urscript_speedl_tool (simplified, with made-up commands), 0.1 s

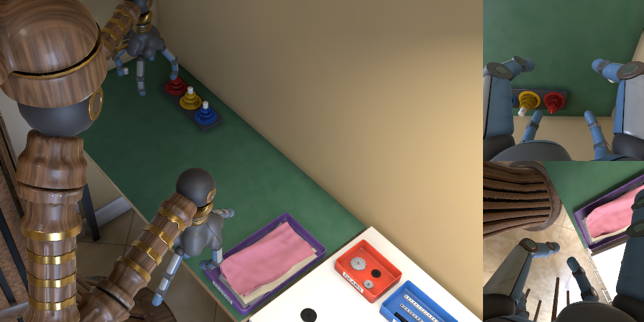R -73 1323 848, -3 100 4, 83 5 -55, 28, tips 0 -24 179, 146 0 157, 0 24 179, -146 0 158. L -268 1414 1609, 0 100 0, -100 0 8, 149, tips 0 85 179, 84 0 179, 0 -84 179, -84 0 179. Base. Camera 2297, 2 75 66, 100 -3 0

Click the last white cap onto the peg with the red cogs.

right: speedl(in_tool([0.000, 0.000, 0.000, 0.00, 0.00, 0.00]), a=5)
right: rq_move(218)
right: set_thumb([0.000, 0.000, 0.000])
right: set_index([0.000, 0.000, 0.000])
right: set_middle([0.000, 0.000, 0.000])
right: set_ring([0.000, 0.000, 0.000])
left: speedl(in_tool([-0.029, 0.084, 0.008, 0.00, 0.00, 0.00]), a=5)
left: rq_move(59)
left: set_thumb([0.000, 0.000, 0.000])
left: set_index([0.000, 0.000, 0.000])
left: set_middle([0.000, 0.000, 0.000])
left: set_ring([0.000, 0.000, 0.000])
set_base([0.000, 0.000, 0.00])
